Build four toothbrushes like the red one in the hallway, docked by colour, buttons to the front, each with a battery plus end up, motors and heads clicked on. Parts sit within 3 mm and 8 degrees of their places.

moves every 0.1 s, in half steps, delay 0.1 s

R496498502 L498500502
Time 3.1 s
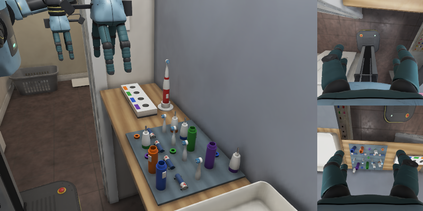C529 R472541374500600500457500590112t519434631i519566631m481566631r481434631e405499339 L409563462500600500543500410112t519566631i519434631m481434631r481566631e390519536

R496502500500502500500
R493512493502508500500
R489534487502518502500e497530482
R483562483504528506500e496554470 L496498500
R477590490505538508500e503578464
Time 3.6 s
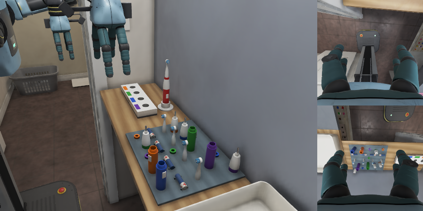C529 R471544373499600501462499593112t519434631i519566631m481566631r481434631e404503337 L409563463500600500543500410112t519566631i519434631m481434631r481566631e390519536

R475614508507542511500e513598465
R473628540505542512500e526612472
R472628578503536512500e545618486
R471616610499528508500e562612501
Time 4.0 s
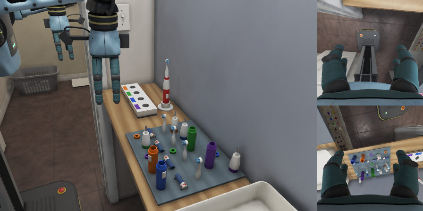C529 R467562375494600506485493599112t519434631i519566631m481566631r481434631e407519332 L409563462500600500543500410112t519566631i519434631m481434631r481566631e390519536

R471596632496518502500e575596520
R471574638492512495500e578578532
R472552628491506489500e573554538 Le500500498
R473532608493504487500e563534537 Le500500498
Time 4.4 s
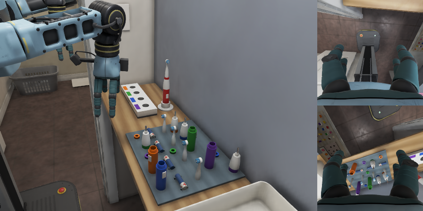C529 R463578394493600503495496600112t519434631i519566631m481566631r481434631e418533336 L409563462500600500543500410112t519566631i519434631m481434631r481566631e390519536

R480518579495502488500e548518532
R486508549497500492500e530508523
hold
R495500510
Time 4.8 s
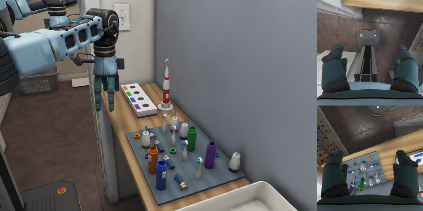C529 R460581406499600500496500600112t519434631i519566631m481566631r481434631e424535340 L409563462500600500543500410112t519566631i519434631m481434631r481566631e390519535

hold
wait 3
R496498502
R494496502
hold
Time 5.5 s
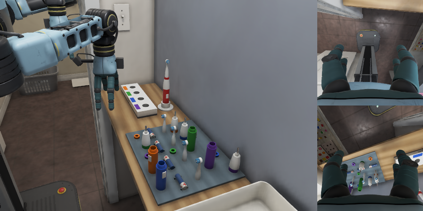C529 R460581407499600500496500600112t519434631i519566631m481566631r481434631e424535340 L409563462500600500543500410112t519566631i519434631m481434631r481566631e390519535

hold
hold
hold
R498492502e502492502 L498492502e500494500
R496476502e502478502 L498476502e500480500
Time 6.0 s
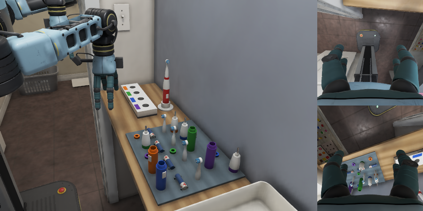C529 R460581407499600500496500600112t519434631i519566631m481566631r481434631e424535340 L409563462500600500543500410112t519566631i519434631m481434631r481566631e390519535

R496460502e502462502 L496460502e500464500
R496452500e502454500 L496454502e500456500
R496460500e502458500 L496460502e500460500
R498474500
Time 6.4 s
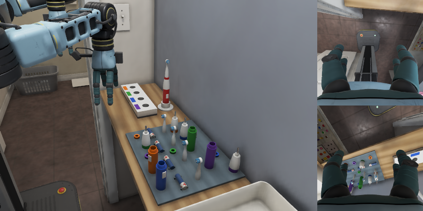C529 R460575407499600500496500600112t519434631i519566631m481566631r481434631e424528340 L409557463500600500543500410112t519566631i519434631m481434631r481566631e390513536

hold
hold
hold
hold
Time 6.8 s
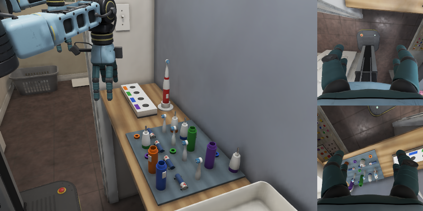C529 R460573407499600500496500600112t519434631i519566631m481566631r481434631e424527340 L409555463500600500543500410112t519566631i519434631m481434631r481566631e390511536

hold
R496498502 B499497505
B497489516
B494478530
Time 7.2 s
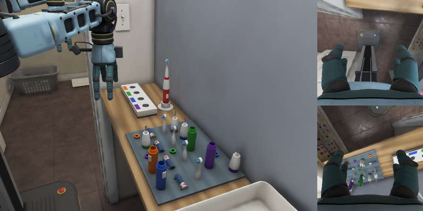C529 R460573408500600500494500600112t519434631i519566631m481566631r481434631e426527339 L409555463500600500544500410112t519566631i519434631m481434631r481566631e388511535

B491467544
B490459556
B489453564
B488449570
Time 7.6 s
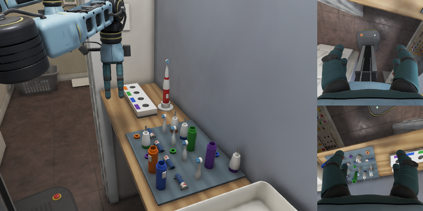C529 R468573410500600500478500598112t519434631i519566631m481566631r481434631e445527337 L408555456500600500558500418112t519566631i519434631m481434631r481566631e377511524

B487446573
B488447574
B489449570
B489454564
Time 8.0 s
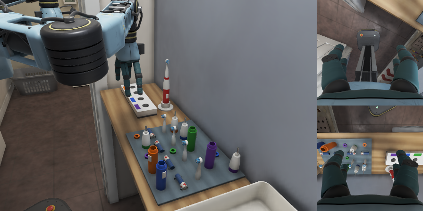C529 R478573415499600500458500591112t519434631i519566631m481566631r481434631e471527340 L410555447500600500574500433112t519566631i519434631m481434631r481566631e364511507

B490460554
B492469543
L494498502 B494479530
B497489516
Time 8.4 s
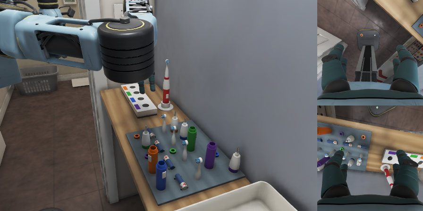C529 R483573419499600500446499584112t519434631i519566631m481566631r481434631e486527344 L412555442500600500583500444112t519566631i519434631m481434631r481566631e357512496

hold
hold
hold
hold
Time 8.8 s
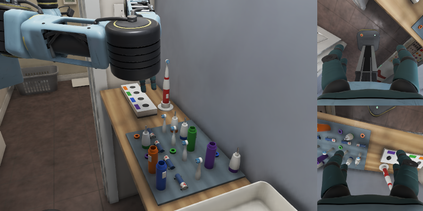C529 R483573421500600500445500584112t519434631i519566631m481566631r481434631e487527344 L411555443500600500583500444112t519566631i519434631m481434631r481566631e357511495

hold
hold
hold
hold
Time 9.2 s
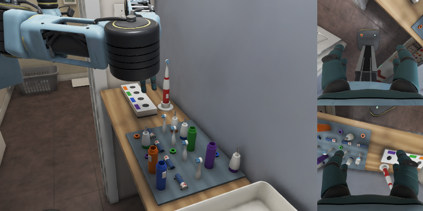C529 R483573420499600500445500584112t519434631i519566631m481566631r481434631e487527344 L412555442500600500583500444112t519566631i519434631m481434631r481566631e357511495

R501498482500486500500t500507500i500493500m500493500r500507500
R511498459502472502500t500512500i500488500m500488500r500512500
R520506427502452502500t500511500i500489500m500489500r500511500
R528516402504438502500t500511499i500489499m500489499r500511499
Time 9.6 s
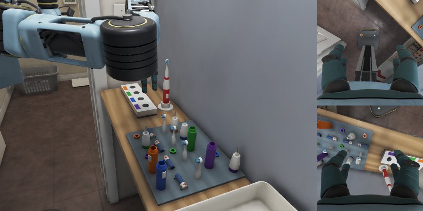C529 R485573415499600501435499576095t519445631i519556632m481556632r481444632e485525339 L411555442500600500583500444112t519566631i519434631m481434631r481566631e357511495

R531526384502430502500t500511500i500489500m500489500r500511500
R532530374502426500500t500511500i500489500m500489500r500511500
R529534370502426500500t500512500i500488500m500488500r500512500
R527534368500426498500t500512500i500489500m500489500r500511500e403472412
